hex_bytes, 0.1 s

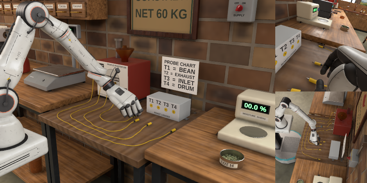R -19 538 1296, 28 92 27, 73 -2 -68, 6, tips 25 47 154, 25 86 156, 9 61 105, -14 57 94, -31 55 85. Camera 580, 0 30 95, 100 0 0

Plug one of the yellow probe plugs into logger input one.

7FB80381E8167AC807F24800800800800800800800800800800800800800800800
